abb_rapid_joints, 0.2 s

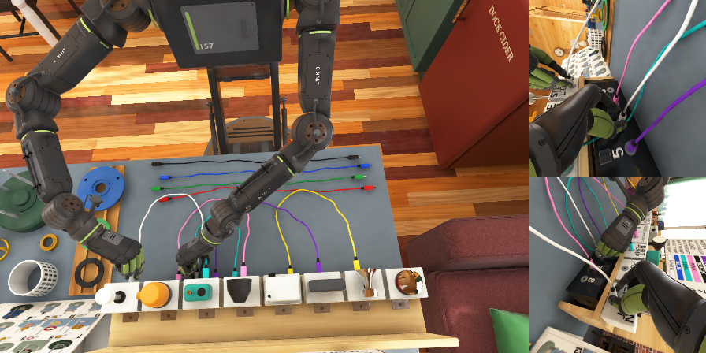R joints 60 55 -69 81 107 -35 -100, 613 -268 151, 70 -1 -71, 1 100 -1, 0, tips 18 36 124, 16 58 125, 7 45 63, -10 43 56, -22 42 51. L joints 59 0 -84 53 43 -21 -38, 612 -132 45, 71 -1 -70, 1 100 0, 1, tips 16 -35 124, 17 -56 126, 7 -45 63, -10 -43 56, -22 -42 51. Torso joints 454. Base. Camera 706 96 988, -37 -2 -93, 4 100 -4
T_ROB_R: MoveAbsJ [59.9,54.7,-68.7,80.8,106.7,-35.3,-100.0], vmax, fine, tool0;
T_ROB_R: g_MoveTo 0.1;
T_ROB_R: Set_thumb [18.1,36.0,123.8];
T_ROB_R: Set_index [15.8,57.7,125.2];
T_ROB_R: Set_middle [6.7,44.6,62.7];
T_ROB_R: Set_ring [-9.9,42.9,56.0];
T_ROB_R: Set_little [-21.9,41.9,51.2];
T_ROB_L: MoveAbsJ [58.6,-0.2,-83.6,53.3,43.3,-21.4,-38.5], vmax, fine, tool0;
T_ROB_L: g_MoveTo 1.1;
T_ROB_L: Set_thumb [16.4,-34.8,124.3];
T_ROB_L: Set_index [16.9,-56.4,125.5];
T_ROB_L: Set_middle [6.9,-45.4,62.8];
T_ROB_L: Set_ring [-10.2,-43.2,56.3];
T_ROB_L: Set_little [-22.1,-42.0,51.2];
Set_torso [453.7];
Set_base [0.0,0.0,0.0];

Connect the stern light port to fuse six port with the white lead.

T_ROB_R: MoveAbsJ [60.1,53.5,-68.2,78.3,107.1,-35.7,-101.4], vmax, fine, tool0;
T_ROB_R: g_MoveTo 0.0;
T_ROB_R: Set_thumb [17.8,64.9,110.8];
T_ROB_R: Set_index [21.9,29.5,111.1];
T_ROB_R: Set_middle [6.7,44.6,63.1];
T_ROB_R: Set_ring [-10.0,43.0,56.0];
T_ROB_R: Set_little [-21.3,41.3,52.0];
T_ROB_L: MoveAbsJ [59.7,-0.9,-84.9,50.1,47.0,-19.6,-41.1], vmax, fine, tool0;
T_ROB_L: g_MoveTo 0.0;
T_ROB_L: Set_thumb [19.0,-65.8,110.2];
T_ROB_L: Set_index [21.7,-26.6,109.6];
T_ROB_L: Set_middle [6.9,-44.9,63.1];
T_ROB_L: Set_ring [-10.3,-43.4,56.0];
T_ROB_L: Set_little [-21.5,-41.3,51.9];
Set_base [0.1,0.0,0.0];
